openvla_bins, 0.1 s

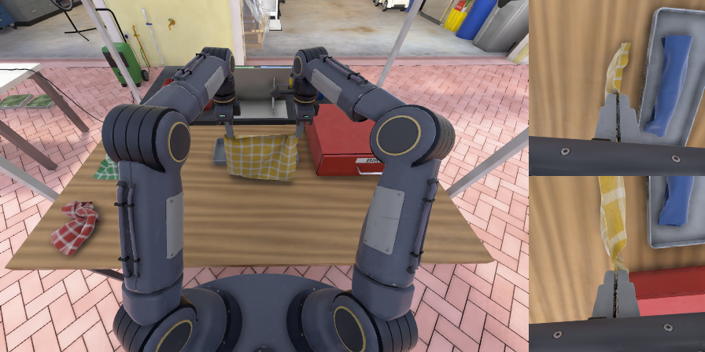R 119 -148 671, 0 62 79, 0 -79 62, 2. L -118 -148 670, 0 62 78, 0 -78 62, 2. Base. Head 0 52. Camera 693, 0 -62 -78

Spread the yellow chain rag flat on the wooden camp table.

128 137 128 128 128 128 0 128 138 128 128 128 128 0 128 128 128 128 128
